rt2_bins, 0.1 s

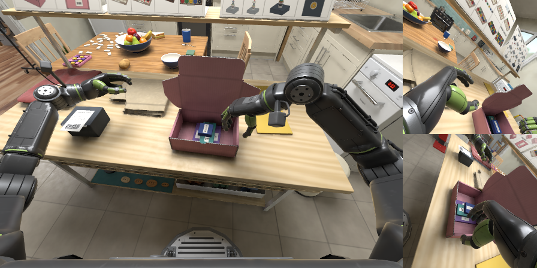R 421 -111 935, 1 0 -100, 52 85 1, 47, tips 15 16 124, 21 78 125, 4 78 125, -12 78 122, -27 81 109. L 600 284 984, -2 -99 -17, -100 2 -1, 42, tips 15 -18 124, 24 -75 125, 6 -76 125, -10 -40 66, -22 -39 59. Base. Head 0 50. Camera 98 2 1302, 64 0 -77, 0 -100 0

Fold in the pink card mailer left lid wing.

0 128 128 128 128 128 128 131 128 128 128 128 128 128 128 128 128 128 128 128 128 128 128 128 128 128 128 128 128 143 128 128 128 128 128 128 128 128 128 128 128 128 128 128 128 125 135 120 128 128
